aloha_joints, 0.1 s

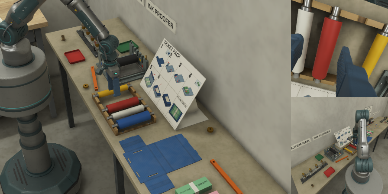R joints 50 38 101 0 41 -49, 389 -429 138, 0 0 -100, 2 100 0, 56. Torso joints 275. Base. Camera -192 -1928 1324, 36 70 -61, 89 -46 -1
[0.873, 0.667, 1.762, -0.005, 0.713, -0.849, 0.62, 0.275, 0.000, 0.000, 0.000]

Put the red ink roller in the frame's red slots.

[0.846, 0.740, 1.703, -0.005, 0.698, -0.822, 0.54, 0.275, 0.000, 0.000, 0.000]
